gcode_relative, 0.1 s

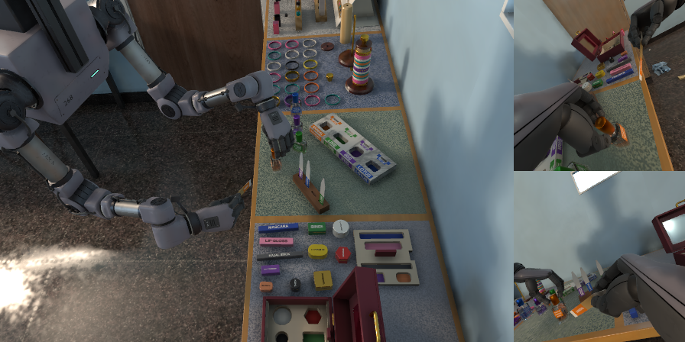R 548 -56 118, 10 91 -41, 96 3 29, 0, tips 15 40 124, 21 52 125, 5 50 125, -12 43 56, -28 40 51. L 585 171 95, 7 -7 -100, -73 67 -10, 28, tips 15 -24 124, 23 -70 126, 5 -65 125, -12 -61 122, -31 -62 110. Base. Camera 971 -648 1083, -32 56 -77, 92 38 -11

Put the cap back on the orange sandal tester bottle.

T1 M100 (thumb) -1.4 -0.1 -0.9
T1 M100 (index) 1.0 0.9 0.3
T2 G91 G1 X-0.2 Y0.0 Z8.1 A0.0 B0.0 C0.0 S33.2
T2 M100 (thumb) 0.2 -1.1 0.2
T2 M100 (ring) -0.3 -2.6 -0.3
T2 M100 (little) -1.1 -2.4 0.1
